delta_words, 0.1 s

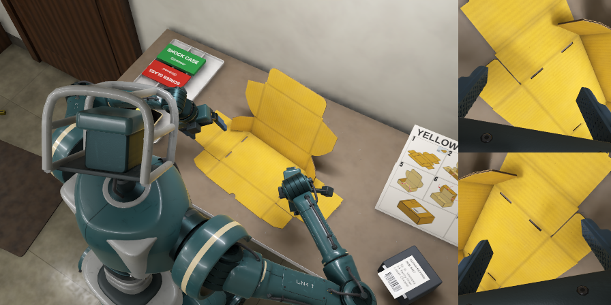R 142 1248 651, 7 91 41, 14 40 -91, 102. L -115 1250 877, 38 91 13, 92 -39 -1, 102. Base. Camera 1366, -3 84 54, 100 4 0

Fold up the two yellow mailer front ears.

R left 16 down 2 near 8 tipnear 6 ccw 20 tipright 7 open 8 L left 4 down 2 near 17 tipaway 6 cw 20 tipleft 7 open 8 B500500500
